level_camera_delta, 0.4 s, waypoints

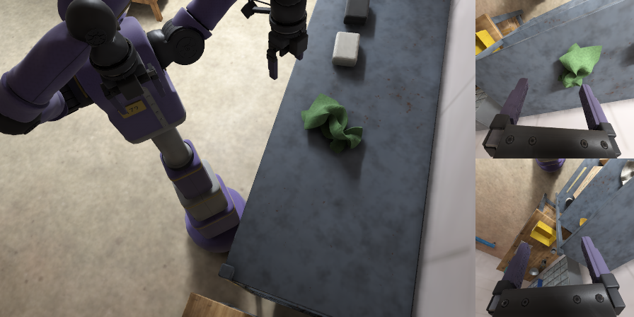R -233 473 353, 0 100 0, 90 0 43, 68. L 48 552 481, 0 100 -8, 74 5 67, 68. Camera 2189, -10 90 42, 99 11 0

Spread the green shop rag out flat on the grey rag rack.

R500500500500500500500 L558543543493450507500
